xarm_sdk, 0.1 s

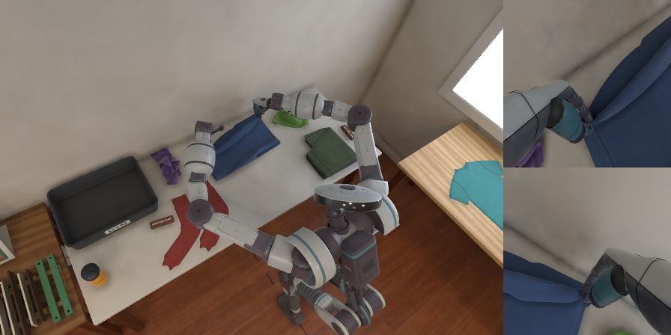R 996 -204 72, 6 -1 -100, 100 0 6, 0, tips 19 48 154, 27 66 155, 6 64 154. L 906 209 47, -40 1 -91, -91 0 40, 0, tips 22 -49 152, 29 -68 153, 6 -63 153. Base. Camera -38 685 1546, 41 -36 -84, -56 -83 8
right.set_servo_cartesian([996.4, -204.4, 72.1, 176.6, 0.3, 90.2])
right.set_gripper_position(0)
right.move_thumb(19.3, 47.8, 154.0)
right.move_index(26.7, 65.7, 155.2)
right.move_middle(6.1, 64.5, 154.0)
left.set_servo_cartesian([906.1, 208.5, 47.1, 156.1, 0.4, -90.0])
left.set_gripper_position(0)
left.move_thumb(21.8, -48.9, 152.2)
left.move_index(28.9, -68.4, 153.3)
left.move_middle(5.5, -63.5, 152.7)
base.move(0.0, 0.0, 0.0)

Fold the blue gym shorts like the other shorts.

right.set_servo_cartesian([1008.2, -204.5, 52.2, 172.6, 0.4, 90.1])
right.move_thumb(24.6, 77.4, 142.4)
right.move_index(28.7, 46.8, 147.0)
right.move_middle(6.9, 57.3, 150.3)
left.set_servo_cartesian([910.6, 208.1, 37.6, 152.3, 0.5, -90.1])
left.move_thumb(24.2, -71.5, 142.7)
left.move_index(28.8, -55.0, 148.1)
left.move_middle(6.1, -59.3, 150.7)
base.move(0.1, 0.0, 0.0)
